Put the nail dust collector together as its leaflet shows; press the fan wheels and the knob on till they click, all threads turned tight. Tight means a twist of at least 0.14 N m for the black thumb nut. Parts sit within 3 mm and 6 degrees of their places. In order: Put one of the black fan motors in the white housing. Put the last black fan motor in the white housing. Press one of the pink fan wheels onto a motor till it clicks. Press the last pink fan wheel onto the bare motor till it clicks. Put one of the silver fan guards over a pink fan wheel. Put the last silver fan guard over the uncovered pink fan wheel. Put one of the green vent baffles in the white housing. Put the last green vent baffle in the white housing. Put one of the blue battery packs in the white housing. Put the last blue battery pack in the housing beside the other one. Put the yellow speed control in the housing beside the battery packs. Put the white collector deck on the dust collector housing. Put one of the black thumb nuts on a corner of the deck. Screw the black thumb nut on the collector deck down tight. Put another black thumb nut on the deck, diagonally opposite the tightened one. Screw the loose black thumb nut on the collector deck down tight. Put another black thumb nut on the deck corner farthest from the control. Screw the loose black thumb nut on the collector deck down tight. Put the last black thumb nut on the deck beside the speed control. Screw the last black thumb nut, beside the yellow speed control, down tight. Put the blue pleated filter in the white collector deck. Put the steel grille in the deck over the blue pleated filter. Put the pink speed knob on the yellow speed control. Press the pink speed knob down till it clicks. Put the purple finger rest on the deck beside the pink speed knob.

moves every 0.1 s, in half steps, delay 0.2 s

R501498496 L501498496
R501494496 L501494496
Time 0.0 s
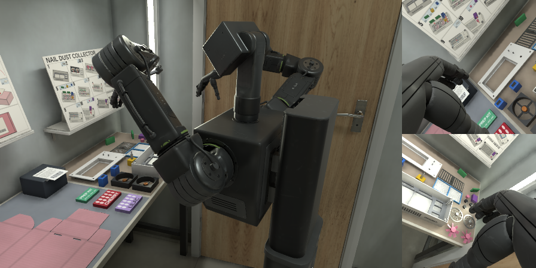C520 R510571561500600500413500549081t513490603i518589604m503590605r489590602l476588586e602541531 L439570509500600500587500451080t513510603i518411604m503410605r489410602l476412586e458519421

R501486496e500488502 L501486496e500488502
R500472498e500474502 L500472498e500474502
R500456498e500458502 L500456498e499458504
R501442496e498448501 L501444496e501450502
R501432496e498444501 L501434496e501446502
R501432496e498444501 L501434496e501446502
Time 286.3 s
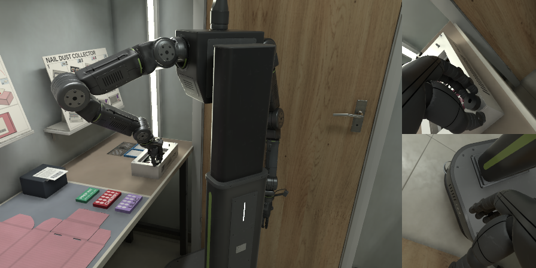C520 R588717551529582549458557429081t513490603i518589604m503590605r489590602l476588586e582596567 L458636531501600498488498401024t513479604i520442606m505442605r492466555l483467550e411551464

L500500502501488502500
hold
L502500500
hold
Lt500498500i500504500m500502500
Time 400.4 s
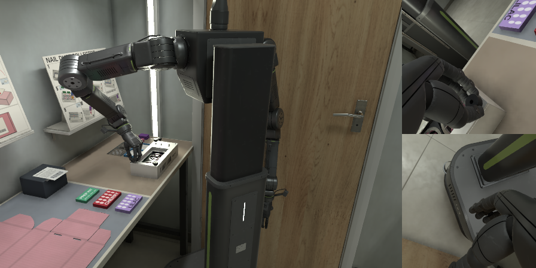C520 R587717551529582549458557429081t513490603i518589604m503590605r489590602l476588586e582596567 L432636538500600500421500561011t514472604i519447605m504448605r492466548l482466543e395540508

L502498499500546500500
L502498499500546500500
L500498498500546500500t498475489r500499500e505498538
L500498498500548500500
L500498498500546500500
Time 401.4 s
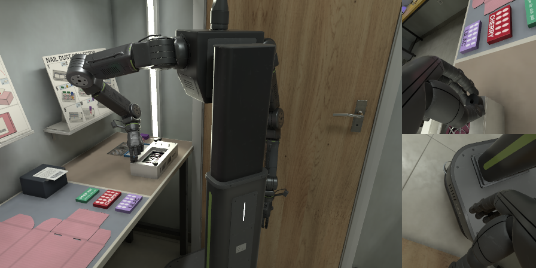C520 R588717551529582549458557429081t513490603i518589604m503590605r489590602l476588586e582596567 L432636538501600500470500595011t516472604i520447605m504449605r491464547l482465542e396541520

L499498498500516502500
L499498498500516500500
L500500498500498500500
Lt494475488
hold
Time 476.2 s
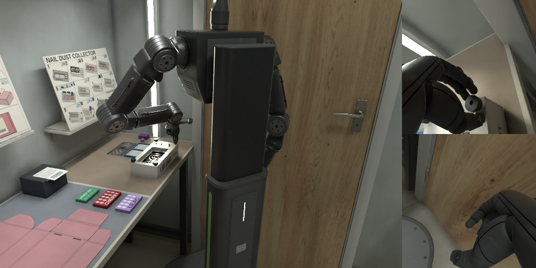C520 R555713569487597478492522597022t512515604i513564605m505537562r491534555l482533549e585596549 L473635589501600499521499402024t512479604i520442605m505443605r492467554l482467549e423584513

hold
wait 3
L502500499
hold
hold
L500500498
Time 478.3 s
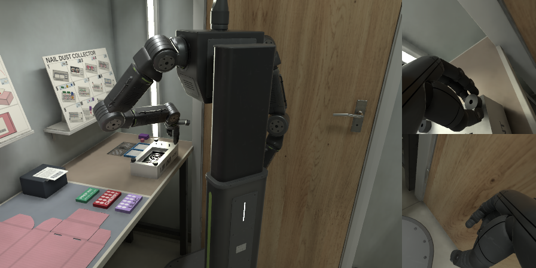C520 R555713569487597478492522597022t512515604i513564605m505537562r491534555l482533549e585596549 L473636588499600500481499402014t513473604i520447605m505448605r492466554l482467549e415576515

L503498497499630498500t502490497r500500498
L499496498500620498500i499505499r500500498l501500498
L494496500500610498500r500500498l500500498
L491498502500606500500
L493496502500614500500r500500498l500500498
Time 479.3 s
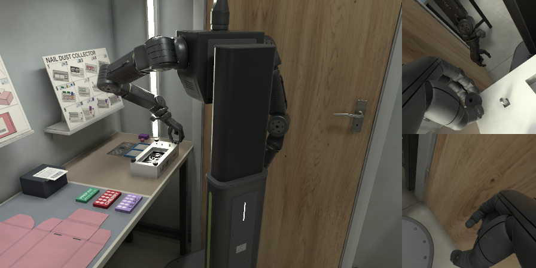C520 R555713569487597477492522597022t512515604i513564605m505537562r491534555l482533549e585596548 L473636589500600501407499537013t514471603i521445606m505447605r492466549l482466544e415553550

L499496498498574500500
Li499507498r500499499l500499499
L497498495500512502500t499493498i499506498m500506498
L497498495500504502500t499491497i499507498m500507498r500499499
Lr500499499l500499500
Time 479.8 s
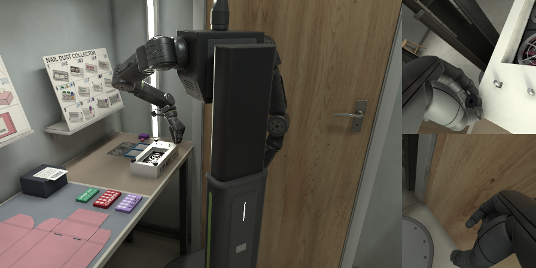C520 R555713569487597477492522597022t512515604i513564605m505537562r491534555l482533549e585596548 L473636589501600500438500578013t513473604i520446605m505447605r491465547l482466543e423553559

L500500498500500500500
Li499506498m500507497
hold
L499498498
L500500498
hold
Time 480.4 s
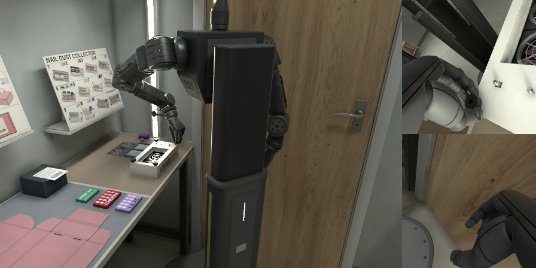C520 R555713569487597478492522597022t512515604i513564605m505537562r491534555l482533549e585596549 L473636589500600501438500579013t512473604i520446605m505448605r492464547l482465543e424553559

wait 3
L499498498500498500500t500495499i499503499m500503499
L497496497500488500500t500499500i500499500m500500501
L497496497500454502500t500501500m500499500
L497498495500414502500t500502500i500499500m500499500e449498450
L499498496500384500500t500502500i500498500m500498499
L499498496500370498500t500502500e431492423
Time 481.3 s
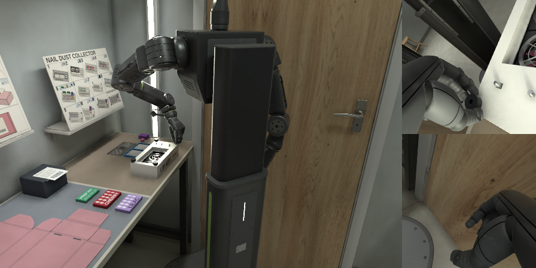C520 R555713569487597477492522597022t512515604i513564605m505537562r491534555l482533549e585596549 L472636589500600500428499569016t512474604i520445605m505446606r492464547l482465543e420553555

L500498498500366498500i500499500m500499499
L500498498500366498500
L501498496500374498500e457478448
L507496496501384496500e468516430
L512494495503388495500e486572393
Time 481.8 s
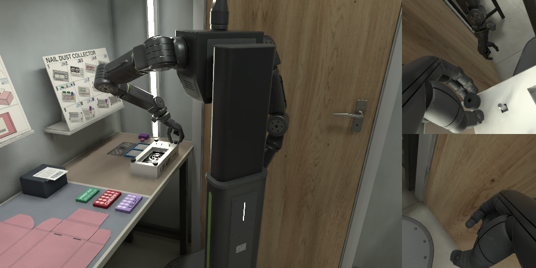C520 R555713569487597478492522597022t512515604i513564605m505537562r491534555l482533549e585596549 L472636589497600499401497485021t512476604i520443605m505443605r492464547l482465543e408550542

L509496498503382495500m500502500e508614368
L500496500504372499500t500501500m500499500r500500501l500500501e533626368
L493498502506364501500m500499500
L495496505505360503500
L497496505506360501500t501501500r500500501l501502503e590604444
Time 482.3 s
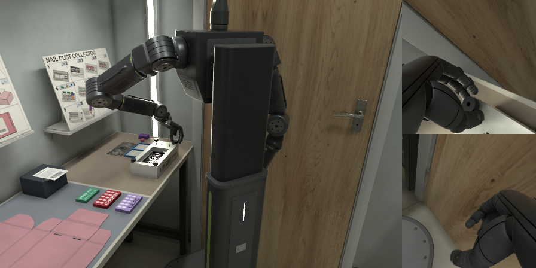C520 R555713569487597478492521597022t512515604i513564605m505537562r491534555l482533549e585596548 L473636588500600497444498417021t512477604i520443605m505443605r492464547l482465543e410569520

L498496501504380501500i500499500r500503504l500501503
L498496500504420501500t500501500r500501503l501502505
Lr500501505l500501503
Lr500500504l501501502
Ll500500501
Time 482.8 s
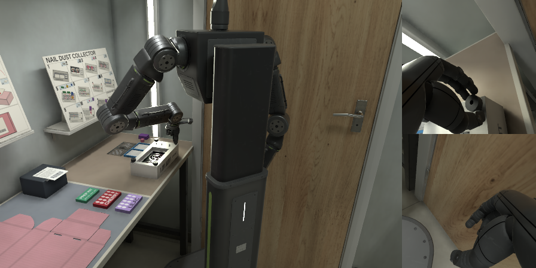C520 R555713569487597478492522597022t512515604i513564605m505537562r491534555l482533549e585596549 L473635589501600499521499402023t513478604i520443605m505443605r492466551l482467547e424584512

Lr500500502l500500501
L500500498t500499500i500502500m500502500l500500501
L502500499500502502500t500496500i500504500m500504500
L502500499500504502500i500504500m500504500
L502500499500506500500i500505500m500504500
L500500498500508500500t500502500i500505500m500504500
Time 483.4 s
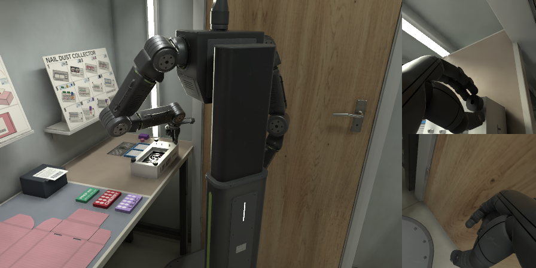C520 R555713569487597478492522597022t512515604i513564605m505537562r491534555l482533549e585596549 L473635588500600500524500403019t512476604i520445605m505445605r492466555l482467550e424585513

L500500498500508500500i500505500m500499500
L500500498500512500500t501496499i499501499m500501499
L500500498500544500500t501490498i499503498m500504498r500500498l500500499
L501500496500582500500t501486497i499506498m500506498l501500498e437442513
L500498498500612498500t501490497i499506498r500500497
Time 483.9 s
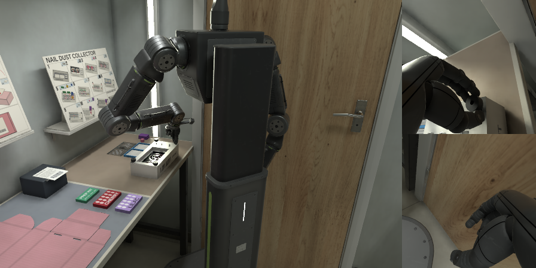C520 R555713569487597478492522597022t512515604i513564605m505537562r491534555l482533549e585596549 L473636589500600499517500402016t512476604i520447605m505447605r492466555l482467550e422583513

L500498498500626498500t501489497i499507498l501499498
L501498496500630498500r500500498l501500498
L501498496501630496500r500500498l500500498e446370618
L499498498499622498500m499506497r500500498l500500498e469364639
L491498502498610500500t503489497i499503499m500507497r500500498l500500498
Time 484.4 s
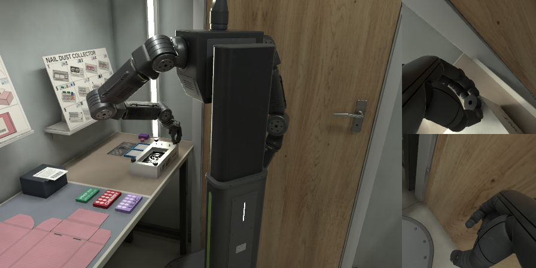C520 R555713569487597478492522597022t512515604i513564605m505537562r491534555l482533549e584596549 L473636588499600500440499420013t511474604i520449605m505447605r492466552l483467547e407564525

L491498504500606502500t504488497m500508498r500500498
L493496504500612500500
L497496503499622496500t499490497i499506498m500509497r500499498l500499499
L500498502497630495500e555524561
L502498500499634496500t496492497i499508498l500499499
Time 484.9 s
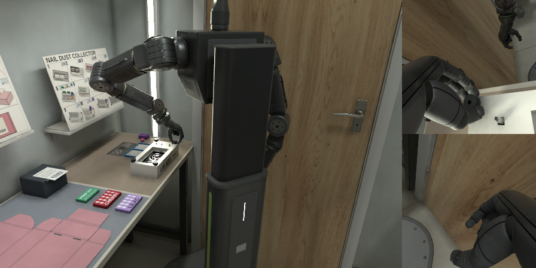C520 R555713569487597478492521597022t512515604i513564605m505537562r491534555l482533549e585596548 L472636588498600500401498490012t516472604i520447605m505446606r492466549l482467544e410551544

L502498500499634498500e574504583
L502496500498618500500
L502496500498578501500t498490497i498505498r499499499l500499499
hold
L502498500500514502500
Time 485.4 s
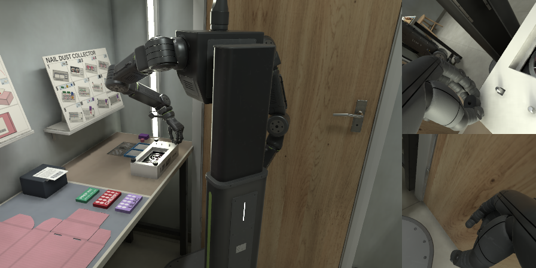C520 R555713569487597478492522597022t512515604i513564605m505537562r491534555l482533549e585596548 L472636589501600500430500572012t514473604i521450605m505447605r492465548l482466543e422553558

hold
hold
L502498499500498500500t497492497i499504499m500508497r500499500
L502498499500488500500t499496499i500502500m500503499
L502498499500452500500t500501500i500499500m500499500r500501500
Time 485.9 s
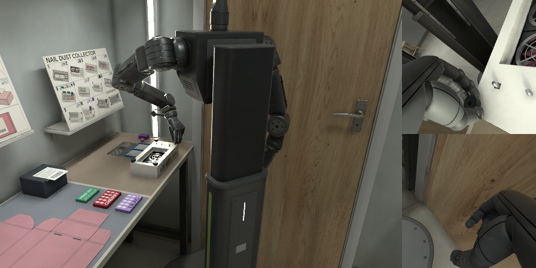C520 R555713569487597478492521597022t512515604i513564605m505537562r491534555l482533549e585596548 L472636589500600500438500579013t514473604i520449605m505447605r491465547l482465542e423553559

L502498499500414500500t500501500r500501500e449500448
L500498498500384500500t500502500i499498500m500498500
L499498496500372500500t500502500i500498500m500498500
L499498496500366500500t500502500i500497500m500497500e436484426
L500498498502366500500
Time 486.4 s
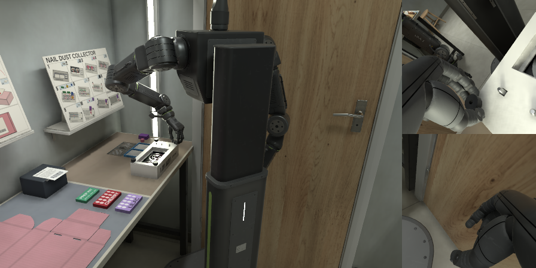C520 R555713569487597477492522597022t512515604i513564605m505537562r491534555l482533549e585596548 L472636589499600500409499541017t514475604i520446605m505444606r491465547l482465542e414553549

L503498497500376498500e460478453
L507496496501388494500i500500499e470516433
L512496495501394494500e485574395
L509496496503386497500i499501499
L500498500504374501500t500501500i499500500r500500501l500501503
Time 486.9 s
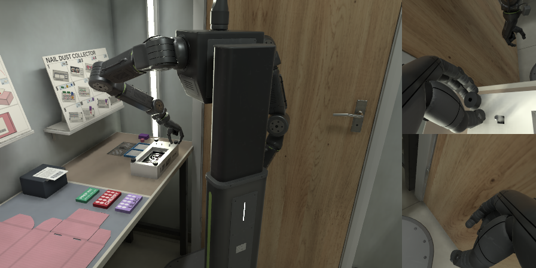C520 R555713569487597477492522597022t512515604i513564605m505537562r491534555l482533549e585596548 L472636588499600499411498455022t514477604i520443605m505442606r491465547l482465542e406554535

L493498502505364503500t499502500i500499501r500501505l500501502
L493498504505362503500l501502505
L495498505503362503500m500501500l500501502e589604442
L495498503503378503500r500500502l501502503
L496498499503416503500r500500502l501501502
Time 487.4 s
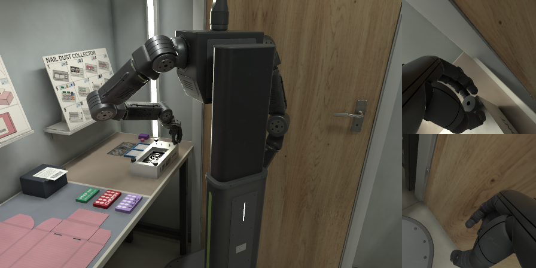C520 R555713569487597478492521597022t512515604i513564605m505537562r491534555l482533549e585596548 L473636588500600498479498402024t513478604i520443605m505442606r491466551l482467546e417578514

Ll501501502
Lr500500502
Lr500500502l500500501
hold
Li500502500m500503500l500499501
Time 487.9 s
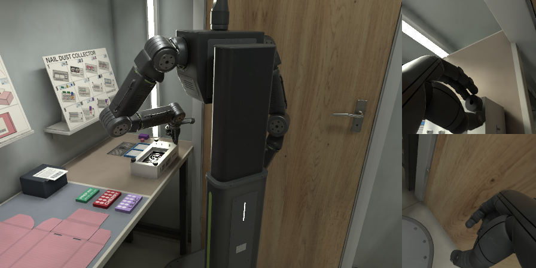C520 R555713569487597478492522597022t512515604i513564605m505537562r491534555l482533549e585596548 L473636588500600500524500403023t513479604i520443605m505443606r492466554l482468549e425585512

L500498500500502500500t500496500i500505500m500506499
L500498500500504500500i500505500
L500500498500506500500i500505500m500506500
L500500498500506500500t500497500i500506500m500499500
L500500498500508500500t500499500i499501500m500501500
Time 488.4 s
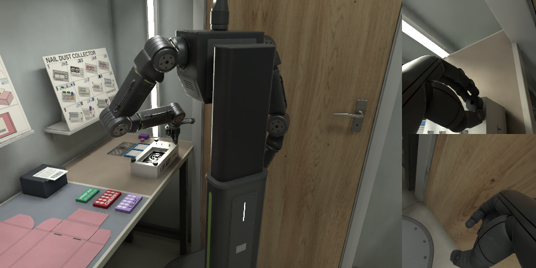C520 R555713569487597478492522597022t512515604i513564605m505537562r491534555l482533549e585596548 L473636589500600500523500403016t513476604i520447606m506447606r492466555l482467550e424585512

L500500498500510500500t500494499i499503499m500504498r500500499l500500499
L500500498500540500500t500492498i499504498m499506498r500500497l500500498
L500500498500578500500e438444515
L501500496500610500500t500490497i499506498m500507497l501500498
L499500496500626498500t500489497i499506498r500500498l501499498
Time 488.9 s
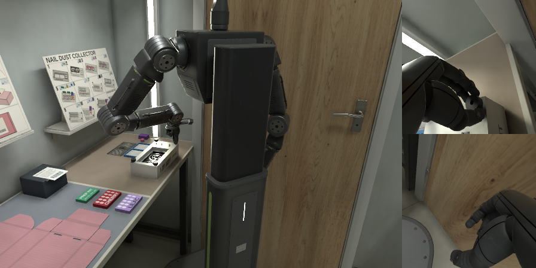C520 R555713569487597478492522597022t512515604i513564605m505537562r491534555l482533549e585596548 L473636589499600500502500400014t513474604i520448605m505448605r492466553l482467548e420581513

L501498496499632498500t501488496i499507498m500508497r500500498
L501498496499632496500r500500498l500500498e442370615
L499498498499624498500r500500498l500500498
L492498500500612498500t503489497i499504499r500500498
L491498504500608500500t503491498i499501500m500506498r500500498l500500498
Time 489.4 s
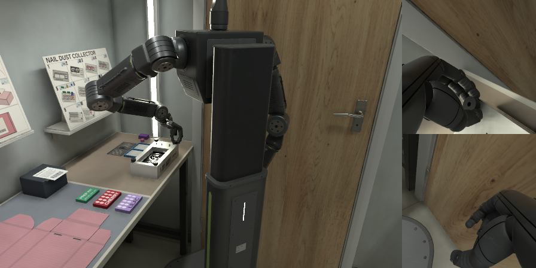C520 R555713569487597477492522597022t512515604i513564605m505537562r491534555l482533549e585596548 L474636588500600500421499439012t511474604i520451605m505448605r492466550l482466545e406558530

L493496502500614500500i499503499r500499498l500499498
L498496501500624498500t500491498i499507498m500508497
L500498500499630496500t498491497i498510497m500509496
L500498500499632496500t498490497r500499499e566514574
L500498500499634498500
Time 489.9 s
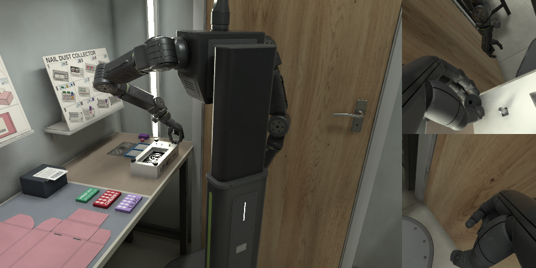C520 R555713569487597478492521597022t512515604i513564605m505537562r491534555l482533549e585596548 L472636588499600501402499518013t514473604i521448606m505447606r492465548l482465543e412553546

L500498500498618500500e573492580
L500496500498578501500i499508497r500499499
hold
L500498500
hold
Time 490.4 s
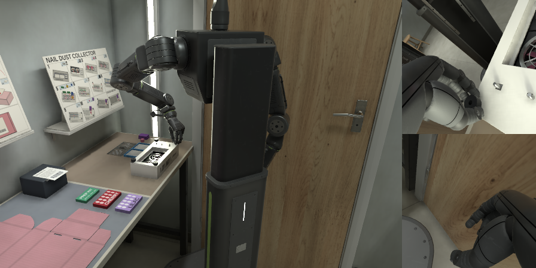C520 R555713569487597477492522597022t512515604i513564605m505537562r491534555l482533549e585596548 L473636589501600500437500577012t514473604i520449605m505447605r492464547l482465543e423552559

L500498500500502500500
hold
hold
L500500498
hold
hold
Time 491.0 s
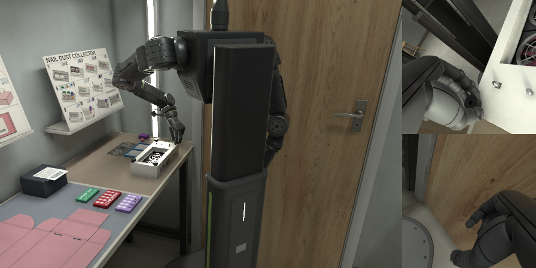C520 R555713569487597478492522597022t512515604i513564605m505537562r491534555l482533549e585596548 L473636589501600500438500579012t514473604i520449605m505447605r492464547l482465543e424552559

hold
Lt498490497
L500498500500498500500t499495499i499503499m500504499
L500498500500488502500t500501500i500499500m500499500
L500498498500452502500
L500498498500412500500t500502500i500499500m500499500e447500449
L501498496500384500500t500502500i500498500m500499500
L501498496500370498500t500504500i500497500m500498499
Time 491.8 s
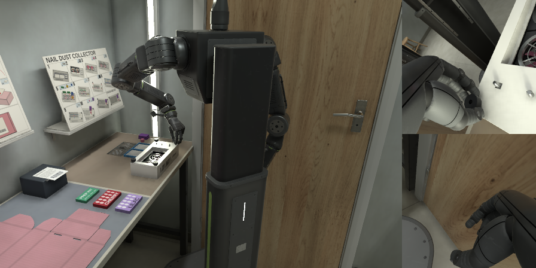C520 R555713569487597477492522597022t512515604i513564605m505537562r491534555l482533549e585596548 L472636589500600500428500569016t513474604i521447606m505445606r492464547l482465543e420552556

L501498496500366498500t500503500i500497500m500498499e436480428
L500498498500366498500
L503498497500380498500e463462468
L508494494501396496500e471502450
L512494495501408494500i499501499e479558412
